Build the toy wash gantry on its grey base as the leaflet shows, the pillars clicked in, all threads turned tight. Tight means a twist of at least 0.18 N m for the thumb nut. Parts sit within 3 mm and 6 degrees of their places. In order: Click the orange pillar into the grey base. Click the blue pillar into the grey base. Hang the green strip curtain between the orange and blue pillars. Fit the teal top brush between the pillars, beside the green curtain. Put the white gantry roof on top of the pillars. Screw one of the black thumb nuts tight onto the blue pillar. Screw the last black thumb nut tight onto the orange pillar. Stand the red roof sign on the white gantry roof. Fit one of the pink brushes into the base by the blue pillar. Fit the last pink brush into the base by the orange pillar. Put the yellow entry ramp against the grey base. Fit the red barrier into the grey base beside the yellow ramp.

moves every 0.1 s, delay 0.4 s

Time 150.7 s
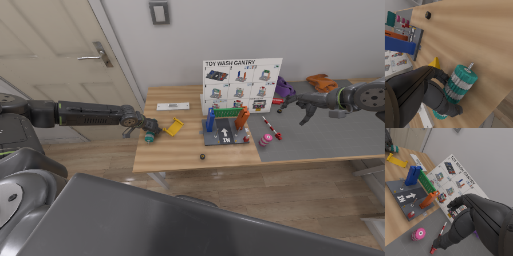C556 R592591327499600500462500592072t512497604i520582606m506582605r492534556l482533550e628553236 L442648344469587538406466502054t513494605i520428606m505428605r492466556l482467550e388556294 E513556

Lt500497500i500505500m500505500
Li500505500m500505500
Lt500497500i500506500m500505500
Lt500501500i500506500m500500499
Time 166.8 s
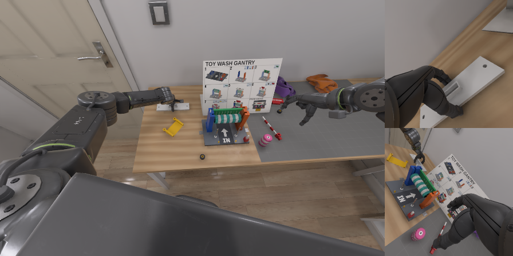C556 R592592327499600500462500592072t512497604i520582606m506582605r492534556l482533550e628552236 L467652393500600501506501400055t513496605i520430605m505427605r492466555l482467550e426574316 E513556

Lt500495500i499503500m500501500
Lt500485500i499507500m500504499r500500498l500500498
Lt501477498i499511499m500508498l501500498
Lt501477498m500509498r500500497
L499498499i499512499m500511498l501499498
L499491499r500500498
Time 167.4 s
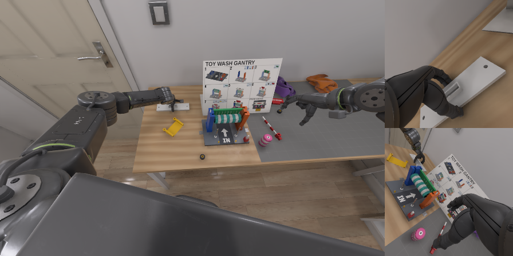C556 R592592327499600500462500592072t512497604i520582606m506582605r492534556l482533550e628552236 L467652393500600501506501400054t513497605i520431605m505431605r492466555l482467550e426574316 E513556

L499482499r500500498l500500498
L500469499t501478498r500500498l500500498
L499460499e488478503
L500460499r500500498l500500498
L499468499
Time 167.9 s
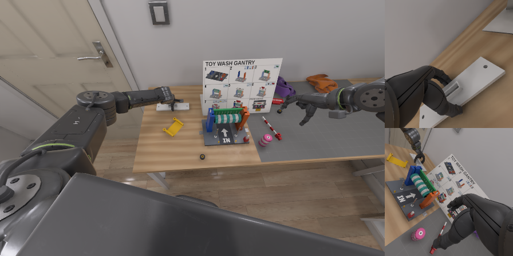C556 R592592327499600500462500592072t512497604i520582606m506582605r492534556l482533550e628552236 L467651393500600500506500400051t513495605i520432605m506431605r492466552l482466547e425574316 E513556

L500481499
L499490499r500499498l500499499
hold
hold
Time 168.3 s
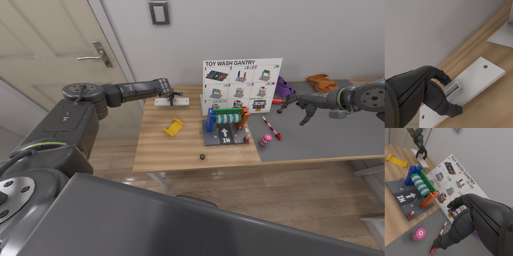C556 R592591327499600500462500592072t512497604i520582606m506582605r492534556l482533550e628552236 L467639393500600501506501400051t513495605i520432606m506431605r492466550l482467545e421568316 E513556

hold
hold
B501495504
B502488510
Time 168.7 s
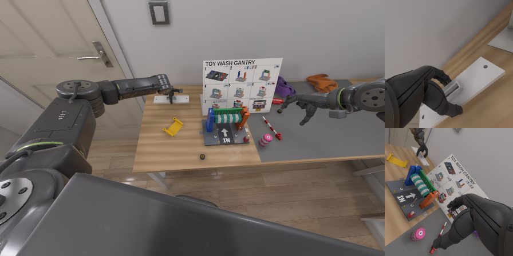C556 R592591327499600500462500592072t512497604i520582606m506582605r492534556l482533550e628552236 L467635393500600500506500400051t513495605i520432606m506431605r492465548l482466544e420565316 E513556

B504478517
B506469524
L503499499500500501500 B508461530
B509454536
B510448541
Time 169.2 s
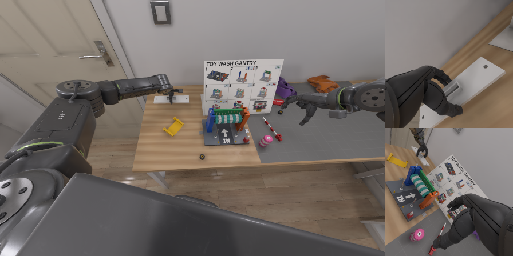C556 R593591327500600500462500592072t512497604i520582606m506582605r492534556l482533550e630552236 L467635393500600500506500400051t513495605i520432606m506431605r492465548l482466544e421565316 E513556

B512442546
B513438549
L501499499 B514435551
B514434552
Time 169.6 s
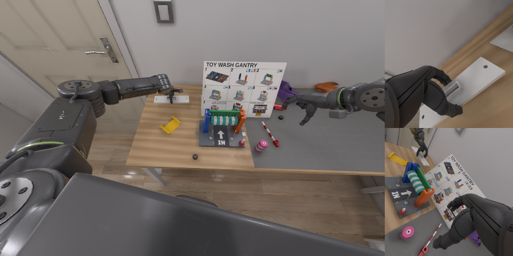C556 R592591327500600500462500592072t512497604i520582606m506582605r492534556l482533550e626552234 L467635393500600500506500400051t513495605i520432606m506431605r492465548l482466544e419565318 E513556

B515433553
B514434553
B514436551
B513439548
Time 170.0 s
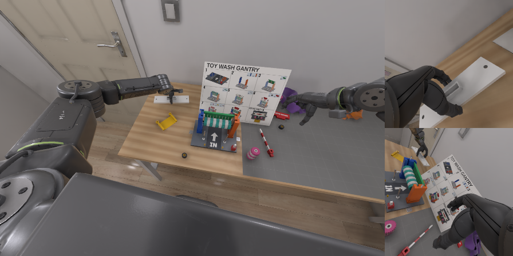C556 R592591327499600500462500592072t512497604i520582606m506582605r492534556l482533550e625552234 L467635393499600500506500400051t513495605i520432606m506431605r492465548l482466544e418565318 E513556

B512444544
B510449540
B509456535
B507463529
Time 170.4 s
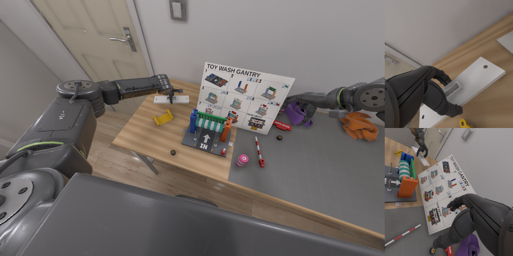C556 R592592327499600500462500592072t512497604i520582606m506582605r492534556l482533550e628552236 L467635393499600500506500400051t513495605i520432606m506431605r492465548l482466544e420565317 E513556

B505472523
B503480516
B502489508
hold
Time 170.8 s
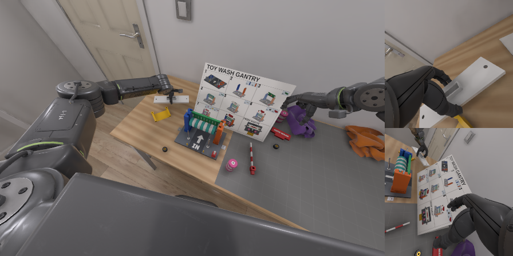C556 R592592327499600500462500592072t512497604i520582606m506582605r492534556l482533550e626552235 L466635393499600500506500400051t513495605i520432606m506431605r492465548l482466544e418565317 E513556

hold
hold
hold
hold
